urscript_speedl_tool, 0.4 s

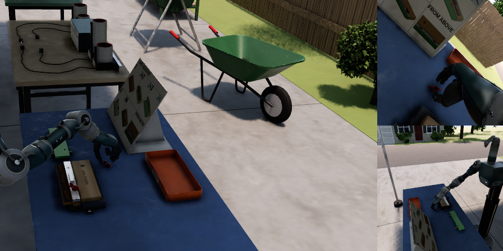R -233 966 1662, 5 100 3, 86 -6 50, 30, tips 15 23 124, 24 69 125, 6 68 125, -10 41 61, -22 40 55. Base. Camera 999, 4 43 90, 100 -8 0

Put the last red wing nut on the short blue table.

speedl(in_tool([-0.038, -0.033, -0.128, -0.12, -0.03, -0.10]), a=5)
rq_move(180)
set_thumb([0.000, 0.000, 0.000])
set_index([0.000, 0.000, 0.000])
set_middle([0.000, 0.000, 0.000])
set_ring([0.000, 0.001, 0.003])
set_little([-0.001, 0.000, 0.003])
set_base([0.000, 0.000, 0.000])
